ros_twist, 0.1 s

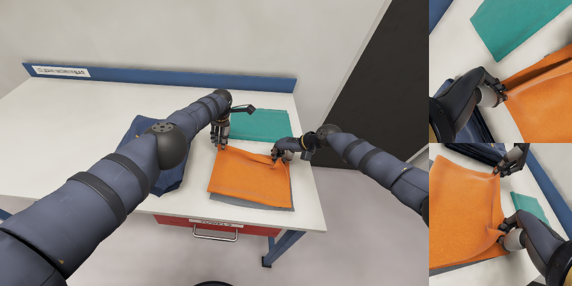R 612 -202 842, -8 2 -100, 59 81 -3, 0, tips 16 44 122, 21 58 125, 4 56 123, -13 53 122, -28 55 109. L 656 25 868, -48 1 -88, -88 2 48, 0, tips 16 -37 126, 25 -51 126, 5 -50 126, -13 -47 122, -27 -49 109. Base. Head 6 49. Camera 128 8 1479, 66 7 -75, 10 -100 0

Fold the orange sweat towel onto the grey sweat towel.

right_twist: {linear: {x: 0.000, y: 0.000, z: 0.000}, angular: {x: 0.00, y: 0.00, z: 0.00}}
right_gripper: {position: 0.000}
right_thumb: {thumb_x: 0.000, thumb_y: 0.000, thumb_z: 0.000}
right_index: {index_x: 0.000, index_y: 0.000, index_z: 0.000}
right_middle: {middle_x: 0.000, middle_y: 0.000, middle_z: 0.000}
right_ring: {ring_x: 0.000, ring_y: 0.000, ring_z: 0.000}
right_little: {little_x: 0.000, little_y: 0.000, little_z: 0.000}
left_twist: {linear: {x: 0.000, y: 0.000, z: 0.000}, angular: {x: 0.00, y: 0.00, z: 0.00}}
left_gripper: {position: 0.000}
left_thumb: {thumb_x: 0.000, thumb_y: 0.000, thumb_z: 0.000}
left_index: {index_x: 0.000, index_y: 0.000, index_z: 0.000}
left_middle: {middle_x: 0.000, middle_y: 0.000, middle_z: 0.000}
left_ring: {ring_x: 0.000, ring_y: 0.000, ring_z: 0.000}
left_little: {little_x: 0.000, little_y: 0.000, little_z: 0.000}
cmd_vel: {linear: {x: 0.000, y: 0.000}, angular: {z: 0.00}}
head: {pan: 0.00, tilt: 0.00}
